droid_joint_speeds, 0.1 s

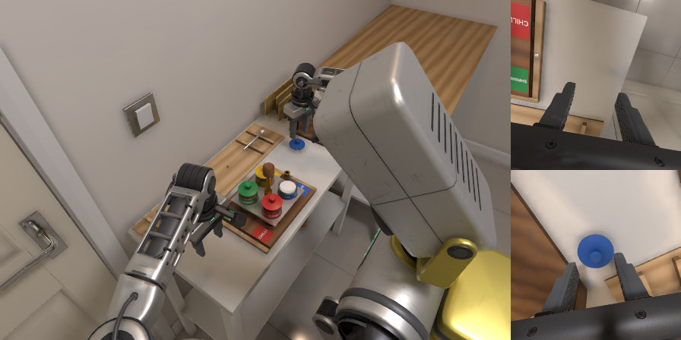R joints 93 62 -94 79 -88 89 -147, 489 -406 66, -1 1 -100, 26 97 0, 44. L joints 97 34 -87 104 97 -95 71, 422 108 123, 0 -1 -100, -1 100 -1, 50. Torso joints 368. Base. Camera 92 358 777, 42 -55 -72, -80 -59 -2

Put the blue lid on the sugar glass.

[-0.05, -0.03, -0.01, -0.07, -0.01, -0.05, -0.04, 0.60, 0.00, 0.00, 0.00, 0.00, 0.00, 0.00, 0.00, 0.54, 0.000, 0.000, 0.000, 0.00]
